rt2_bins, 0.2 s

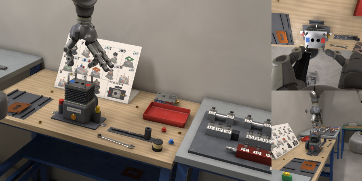R 536 -109 1048, -2 0 -100, 20 -98 -1, 66, tips 0 -52 176, 30 122 159, 0 37 167, -30 125 157. Base. Camera -695 -1052 1596, 81 44 -39, 51 -86 9

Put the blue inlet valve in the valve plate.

0 128 128 129 128 128 128 178 128 136 118 128 128 128 128 123 127 128 128 128 128 128 128
